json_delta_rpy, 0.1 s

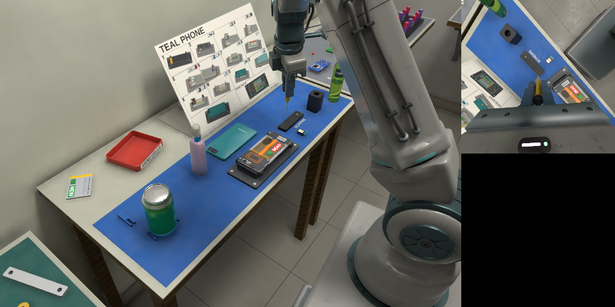R 432 -311 872, -2 -15 -99, -72 69 -10, 14. Base. Camera 120 431 1359, 41 -62 -67, -84 -55 0

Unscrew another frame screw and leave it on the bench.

{"arm": {"position": {"x": 0.4, "y": 7.6, "z": -0.2}, "rotation": {"roll": 2.1, "pitch": -0.8, "yaw": -8.1}, "grip": 0.00}}
